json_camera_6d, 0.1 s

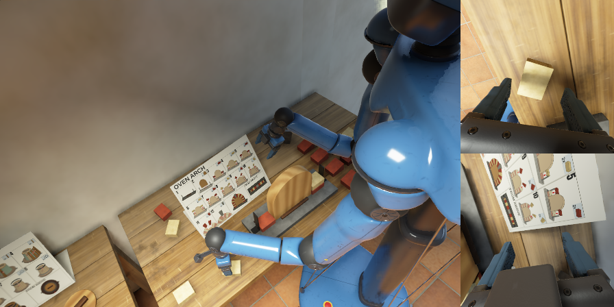R 151 -21 1258, -24 53 82, -53 -77 34, 78. L -13 428 1115, 15 63 76, -13 -75 65, 78. Base. Camera 1194, -16 -65 -74
{"right": {"position": [0.151, -0.021, 1.258], "rotation": [-0.812, 0.352, -0.465, -0.532, -0.774, 0.343], "gripper": 0.078}, "left": {"position": [-0.013, 0.428, 1.115], "rotation": [-0.979, 0.201, 0.029, -0.135, -0.749, 0.649], "gripper": 0.078}, "base": [0.000, 0.000, 0.000]}

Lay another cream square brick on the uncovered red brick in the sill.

{"right": {"position": [0.152, -0.022, 1.258], "rotation": [-0.812, 0.352, -0.466, -0.532, -0.774, 0.343], "gripper": 0.078}, "left": {"position": [-0.012, 0.437, 1.124], "rotation": [-0.985, 0.157, 0.074, -0.070, -0.747, 0.661], "gripper": 0.078}, "base": [0.000, 0.000, 0.000]}
